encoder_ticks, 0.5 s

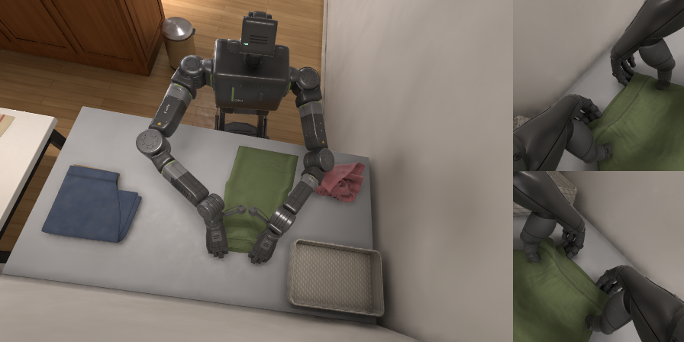R joints 91 23 -83 73 -119 62 -134, 667 -75 17, -6 8 -100, 99 16 -5, 53, tips 14 12 124, 21 80 126, 4 81 125, -12 78 122, -28 78 109. L joints 80 15 -59 61 57 -68 15, 684 54 16, -8 -5 -100, -91 42 5, 52, tips 15 -13 124, 21 -79 125, 4 -81 125, -13 -79 122, -27 -82 109. Torso joints 186. Base. Camera 770 -68 1039, -37 11 -92, -1 99 12
3080,2315,1098,2875,697,2754,528,53,14,12,124,21,80,126,4,81,125,-12,78,122,-28,78,109,2956,2217,1379,2742,2693,1279,2215,52,15,-13,124,21,-79,125,4,-81,125,-13,-79,122,-27,-82,109,186,0,0,2048

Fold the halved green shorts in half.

3079,2321,1096,2895,698,2764,540,36,15,19,124,21,70,126,4,72,125,-12,67,122,-28,68,109,2952,2225,1379,2760,2697,1262,2223,37,15,-21,124,21,-70,125,4,-73,125,-13,-68,122,-27,-73,109,186,0,0,2048
